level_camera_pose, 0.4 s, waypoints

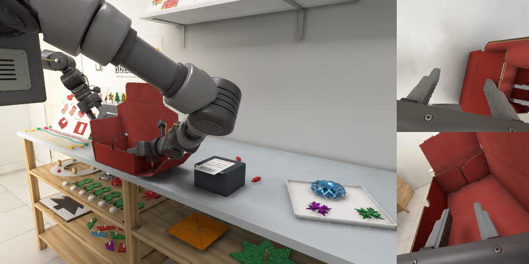R -231 288 928, -75 29 59, 65 21 73, 37. L -410 214 1106, 49 87 4, 73 -39 -57, 72. Base. Camera 1149, 0 22 97, 100 -1 0
R442572482425529559565521573037 L398553526549587504573461443072 B500500500

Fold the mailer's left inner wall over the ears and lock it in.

R442573482424528559565522573037 L408552516540591512576474441073 B500500501
